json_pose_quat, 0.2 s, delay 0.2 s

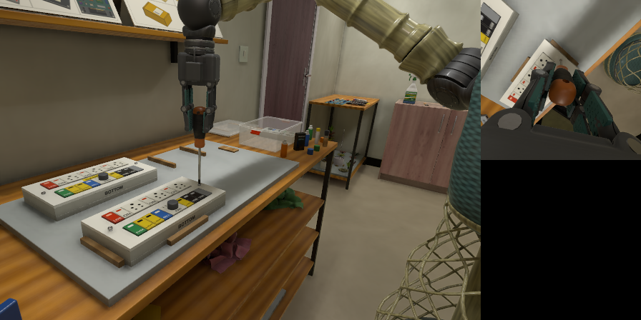R 760 -257 993, 0 0 -100, -92 38 0, 28. Base. Camera 841 389 1138, -26 -91 -34, -97 25 5
{"arm": {"position": [0.760, -0.257, 0.993], "rotation": [0.001, -0.555, 0.832, 0.001], "gripper": 0.028}, "base": [0.000, 0.000, 0.000]}

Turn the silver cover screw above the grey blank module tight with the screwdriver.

{"arm": {"position": [0.761, -0.258, 0.999], "rotation": [-0.001, -0.623, 0.782, -0.002], "gripper": 0.020}}
